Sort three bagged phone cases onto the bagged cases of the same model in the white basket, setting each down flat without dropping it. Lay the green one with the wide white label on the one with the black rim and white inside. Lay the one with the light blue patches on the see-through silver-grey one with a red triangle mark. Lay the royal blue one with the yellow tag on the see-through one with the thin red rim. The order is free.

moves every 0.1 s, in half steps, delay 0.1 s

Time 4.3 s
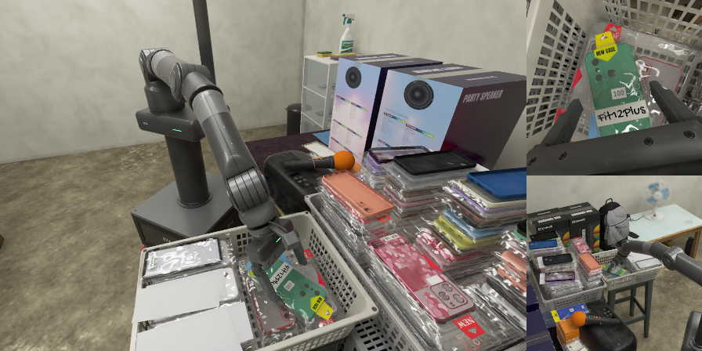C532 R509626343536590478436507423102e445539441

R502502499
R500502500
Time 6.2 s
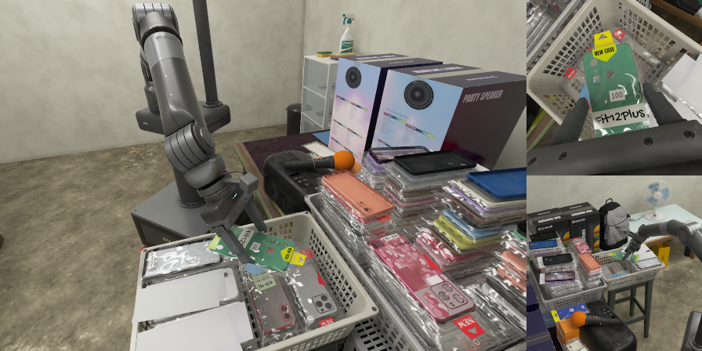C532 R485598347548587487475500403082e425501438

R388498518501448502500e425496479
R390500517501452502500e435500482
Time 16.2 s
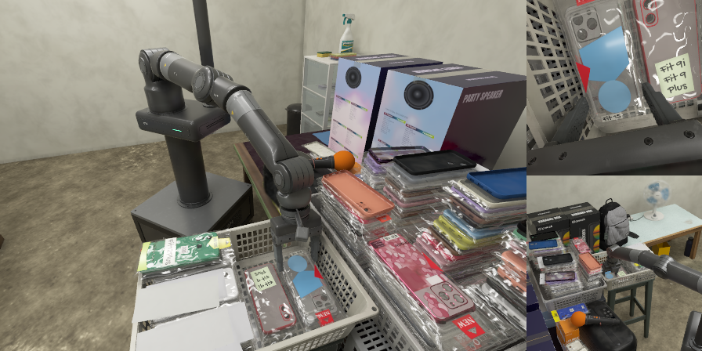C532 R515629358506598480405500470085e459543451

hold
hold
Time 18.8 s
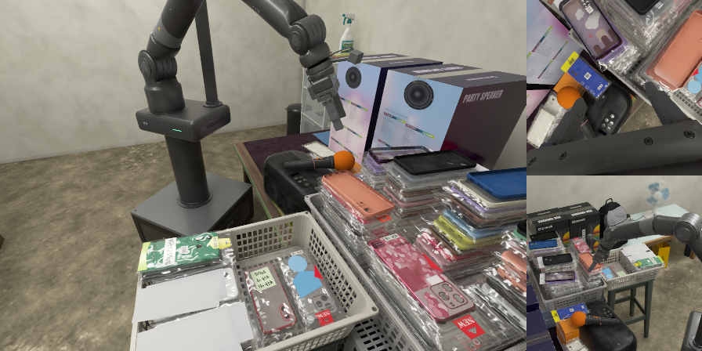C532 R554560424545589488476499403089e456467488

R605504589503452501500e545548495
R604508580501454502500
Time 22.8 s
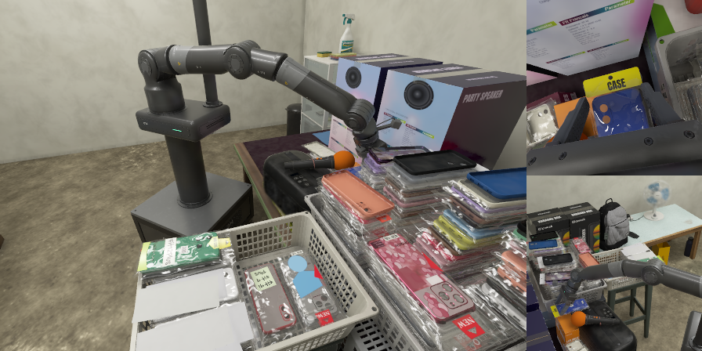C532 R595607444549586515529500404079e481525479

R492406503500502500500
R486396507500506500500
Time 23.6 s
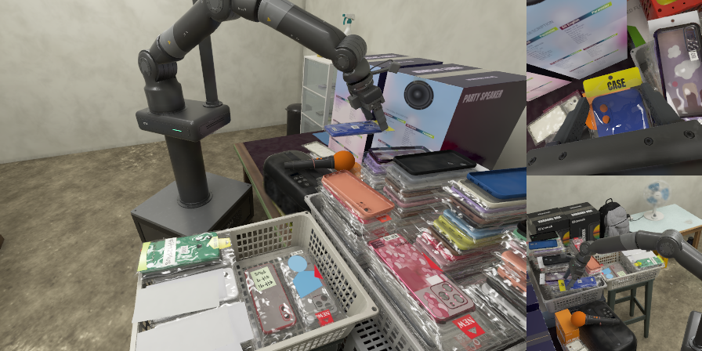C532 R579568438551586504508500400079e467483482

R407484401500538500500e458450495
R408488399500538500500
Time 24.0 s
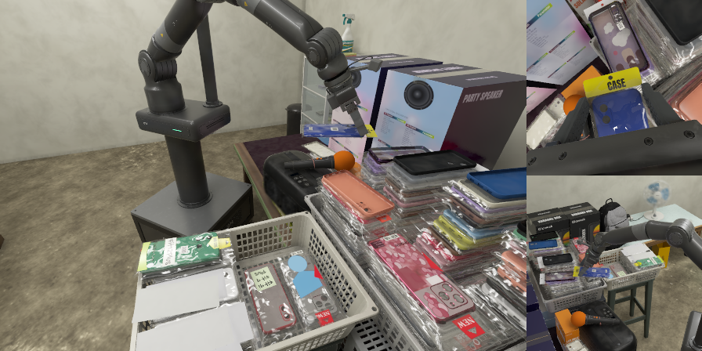C532 R559565416551586490480501402079e458474480

R412494393498540501500
R416498392498538501500
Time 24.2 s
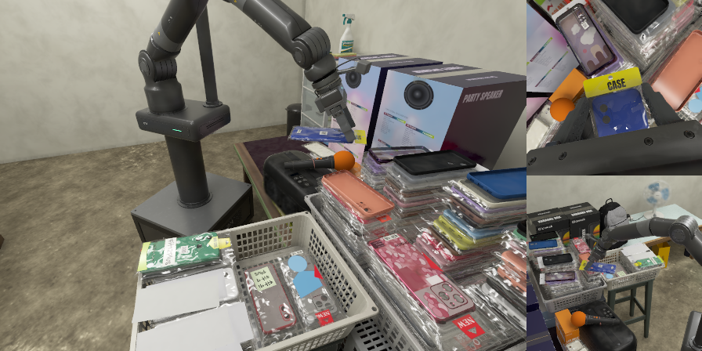C532 R549565405548586482465500406079e455473478

R418498386497538499500e489504481
R422500385499540498500e495514479
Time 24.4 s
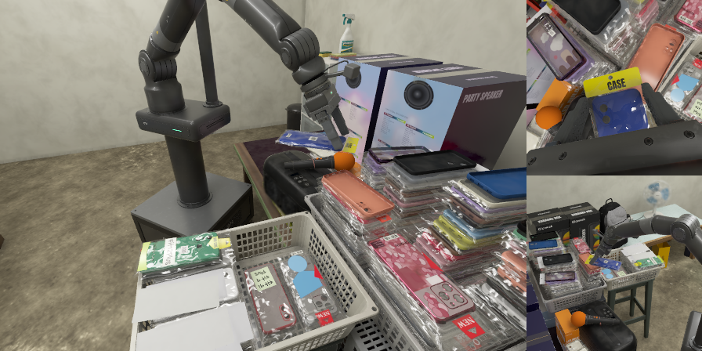C532 R540565392546585475452500412079e453473476

R426502384499538496500e499524473
R429506381497538497500
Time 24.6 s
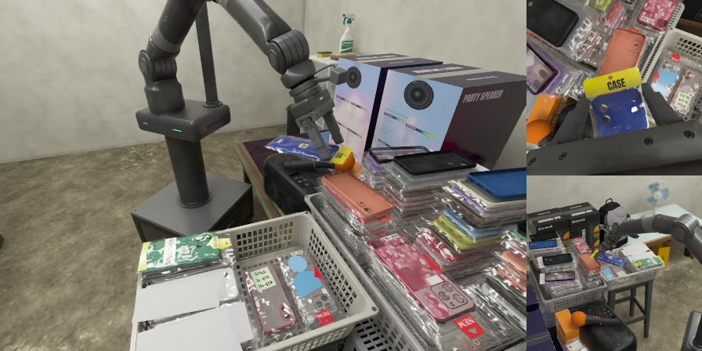C532 R530565377542585467437501422079e453476473

R433508379497538497500
R433510379497538499500
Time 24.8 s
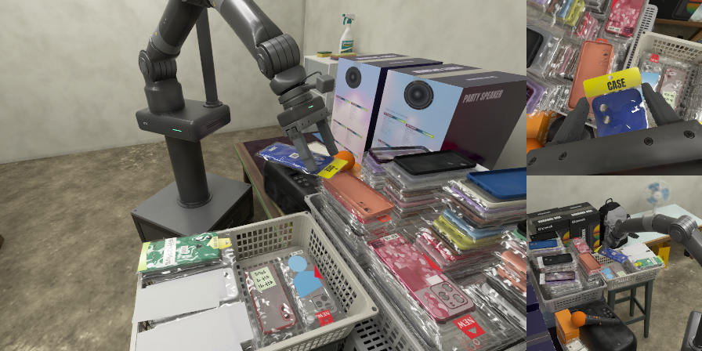C532 R525566367538584462429501429079e454480469

R434518381496538499500
R437528384496538499500
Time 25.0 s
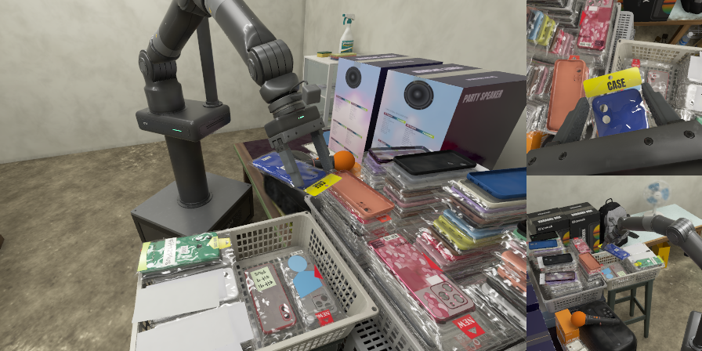C532 R518568354533584456420500440079e454487464

R445548396497534497500
R452570409497530499500
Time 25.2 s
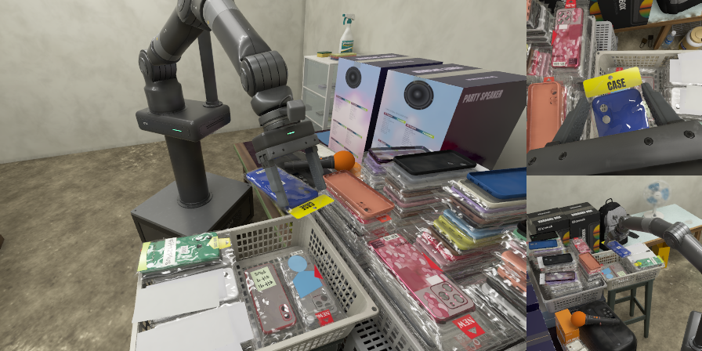C532 R511572342527583452413500451079e455496458

R463592428497526499500
R473604446497520499500
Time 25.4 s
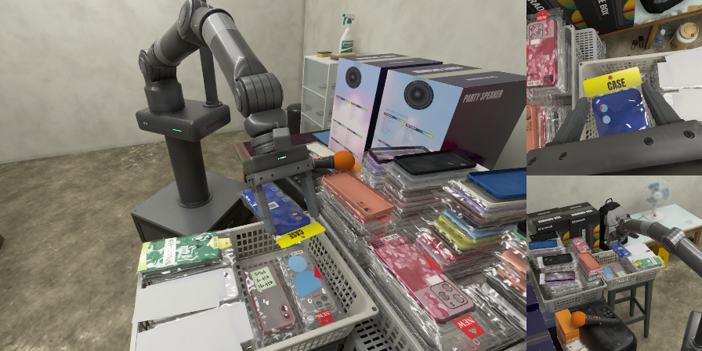C532 R507582334522583449408500460079e455507453

R482610462497516499500
R488610470500512500500
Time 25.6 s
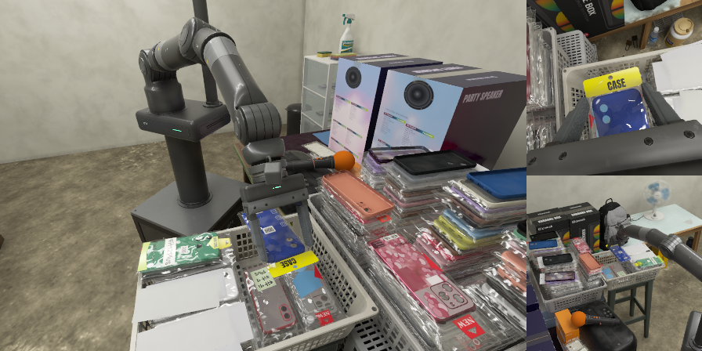C532 R504597329518583447405500467079e454518449

R492600482500508500500
R492588490
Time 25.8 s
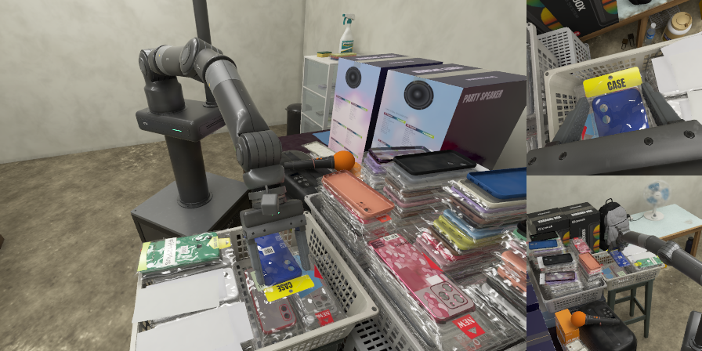C532 R504605327517583446405500470079e453529447

R494576496
R493568498
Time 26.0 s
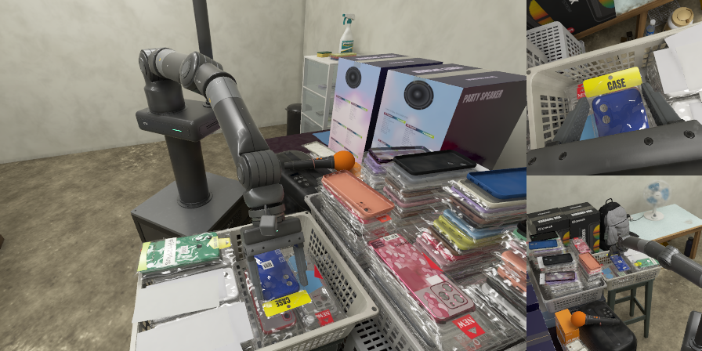C532 R503615327517583446405500470079e452536445

R496548501
R498530501
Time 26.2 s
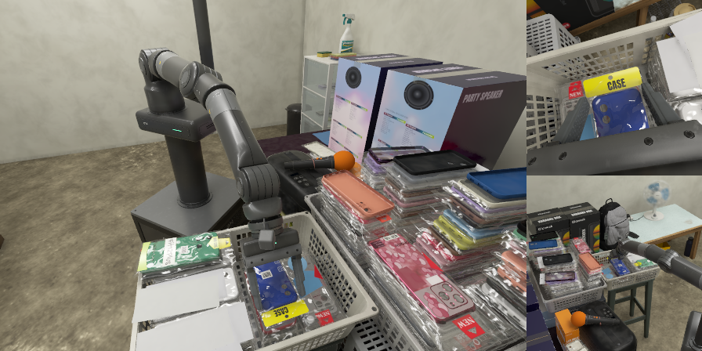C532 R502619327517583446405500470079e451540445

R500512500
R498506501
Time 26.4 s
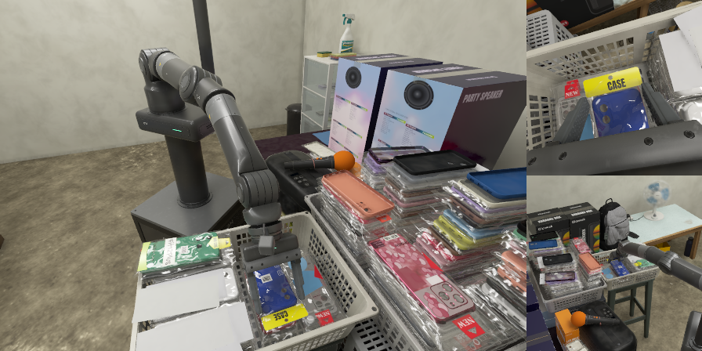C532 R502621327517583446405500470079e451542445

hold
hold
hold
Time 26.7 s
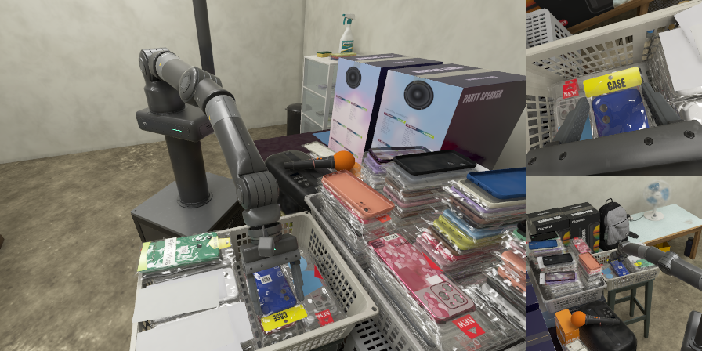C532 R502621327517582446405500470079e451542445

R497506499
R493512498
R490518497499502503500
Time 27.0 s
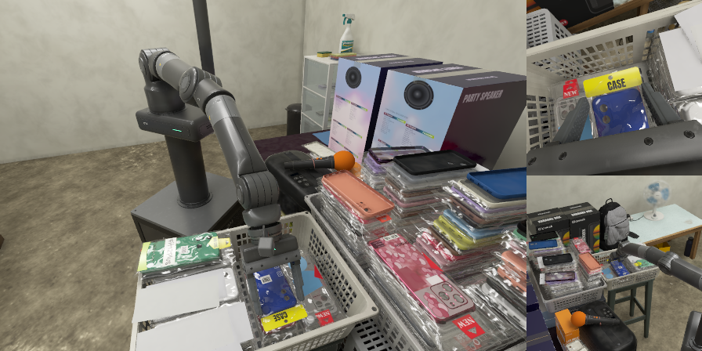C532 R502623327517583446405500470079e450543444

R493520498
R496520499
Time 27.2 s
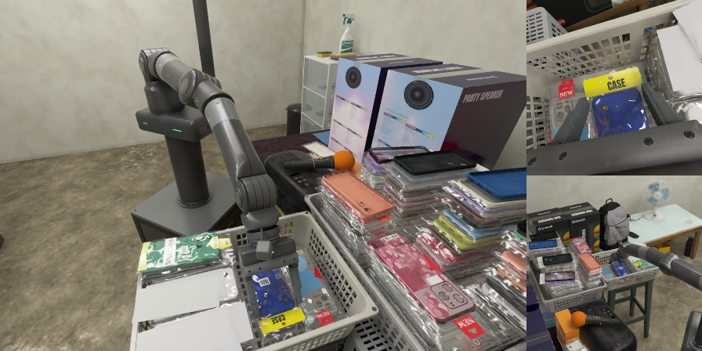C532 R501624326516582446404499471079e450545444

R497516499
R500512500
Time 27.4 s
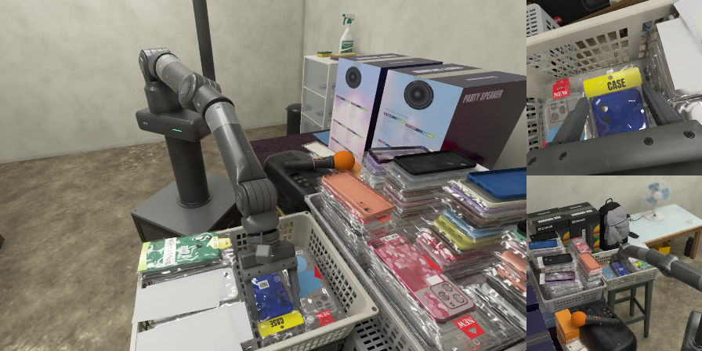C532 R501626326516582446404499471079e449547444

R500512500500500500510
R502506499500500500504
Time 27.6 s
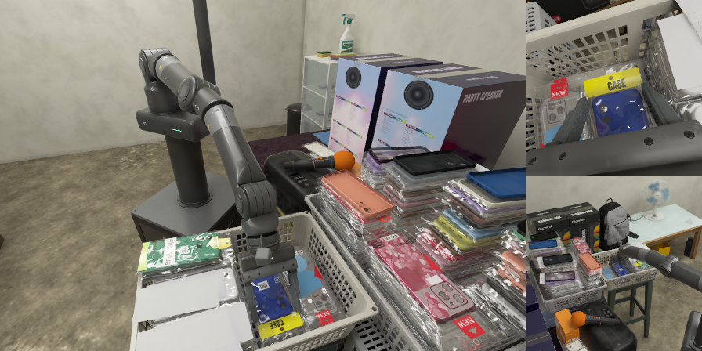C532 R500628326516583446404499471079e449549444

R500502500
hold
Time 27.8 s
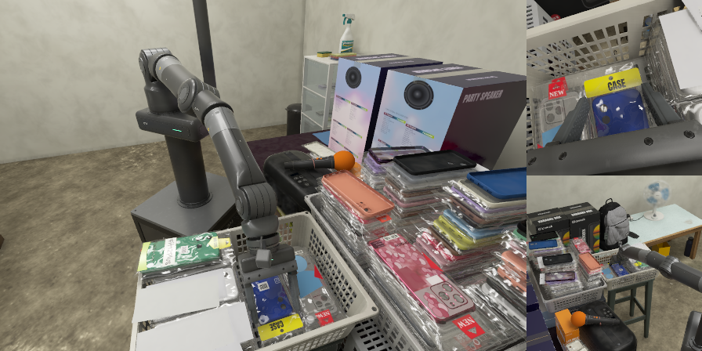C532 R500628326515583446404499471080e448550444

hold
hold
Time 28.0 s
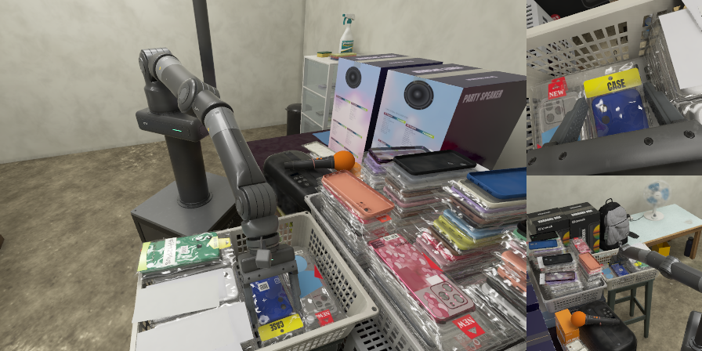C532 R500628326516583446404499471086e448550444

hold
hold
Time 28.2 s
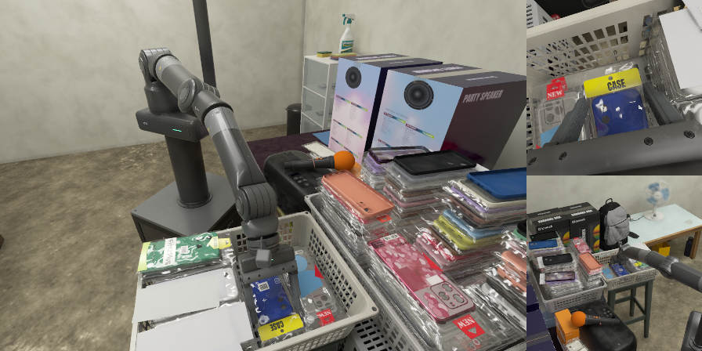C532 R500628326515583446404499471083e448549444

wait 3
R499498498
hold
hold
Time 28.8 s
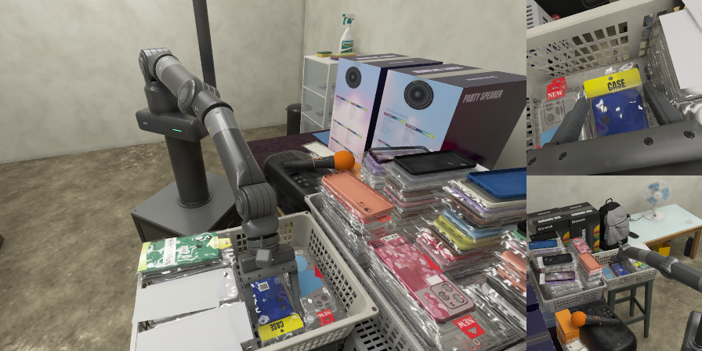C532 R500628326515583446404499471083e448550444

hold
R501490502
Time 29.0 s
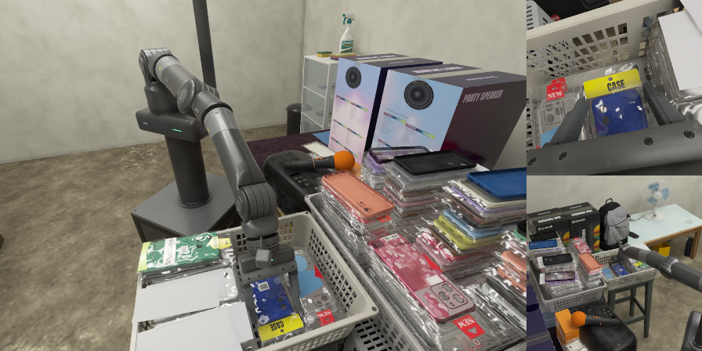C532 R500628326515583446404499471083e448550444

R501476504
R507452508
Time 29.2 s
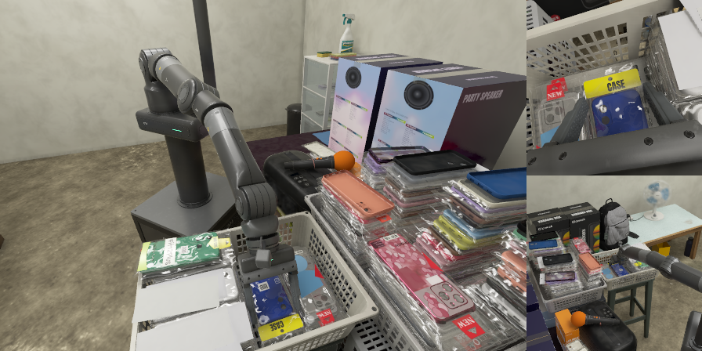C532 R500627326516583446404499471083e450546444

R508434516e535420522
R508418525
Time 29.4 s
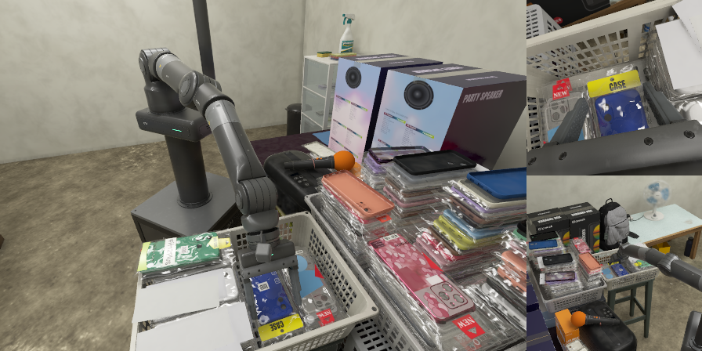C532 R501621327516582446404499470083e453538446

R505410534
R501404546503500501500
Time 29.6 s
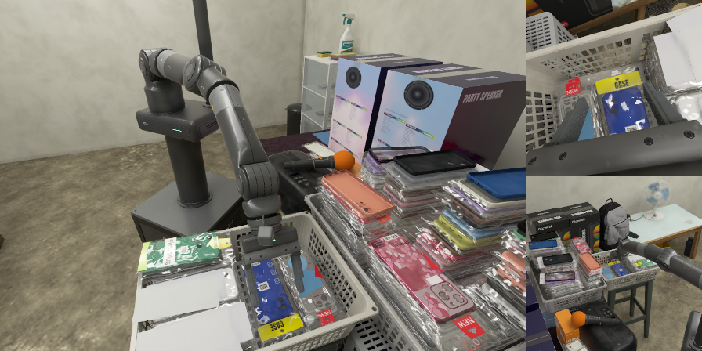C532 R502612330516582446404499470083e457526450

R496402556504500501527
R492402564504502501500
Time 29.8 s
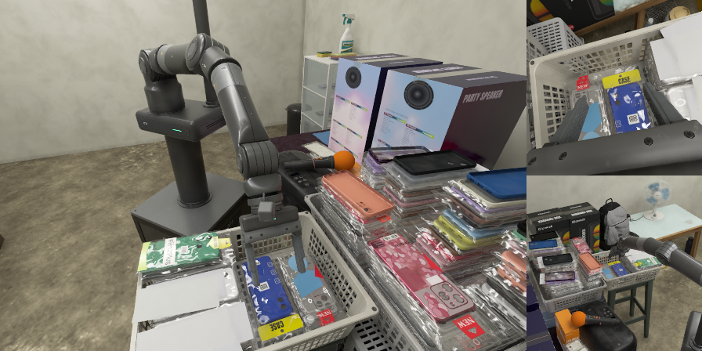C532 R502599337516583447405499470083e459512455

R491408567504500501500
R491420558504500501500
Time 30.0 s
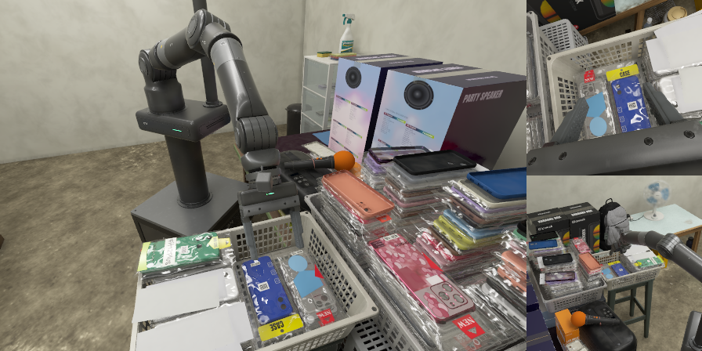C532 R502592343516584447404499470084e460499461

R491434548504500501500
R495454534
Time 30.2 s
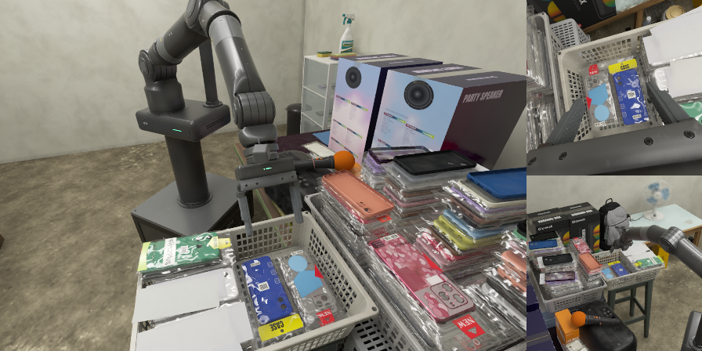C532 R501584349516584449405500470102e459491466

R496472518503502501500
R499490509
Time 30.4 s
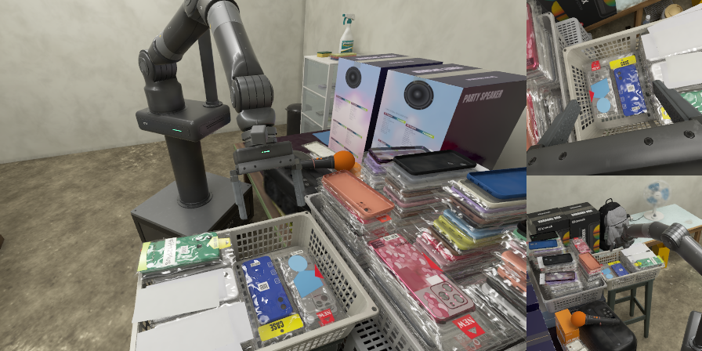C532 R500579352516585449404500471110e459488468

hold
hold
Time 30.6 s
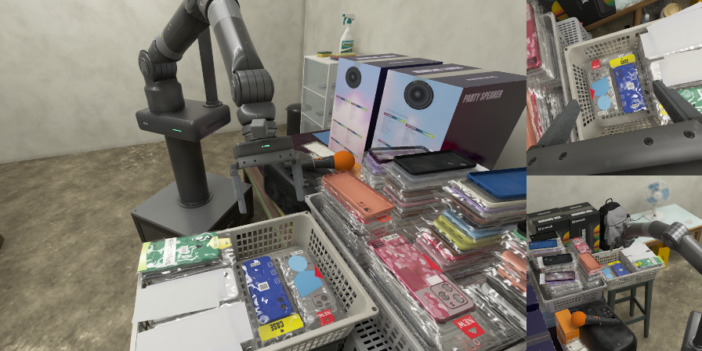C532 R500578353515585450404500471110e459487468

hold
hold
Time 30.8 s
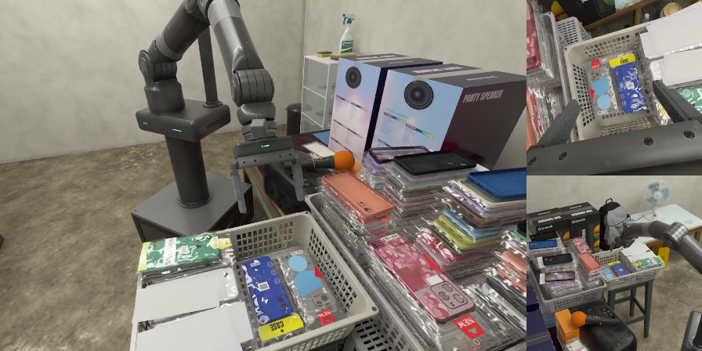C532 R500578353515585450404500471110e459488468

hold
hold
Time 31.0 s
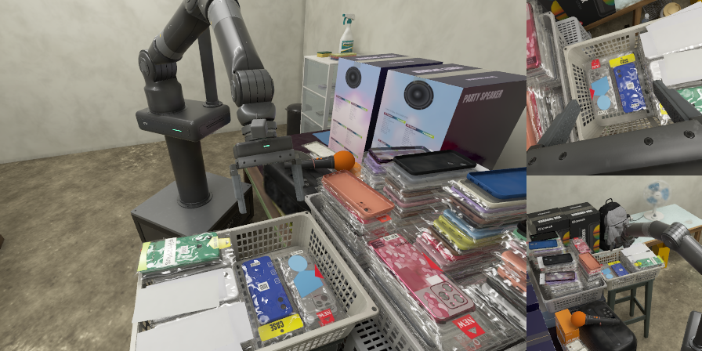C532 R500578353515585450404500471110e459488468

R500498500
hold
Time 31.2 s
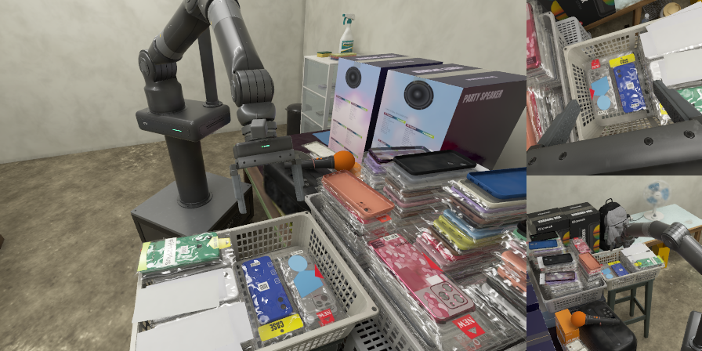C532 R500578353515585450404500471110e459488468

hold
hold
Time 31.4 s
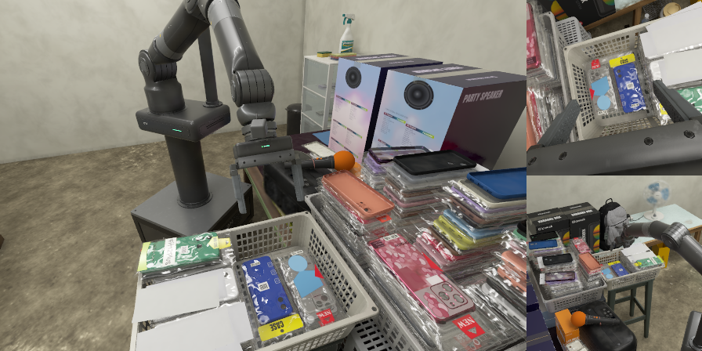C532 R500578353515585450404500471110e459488468

done
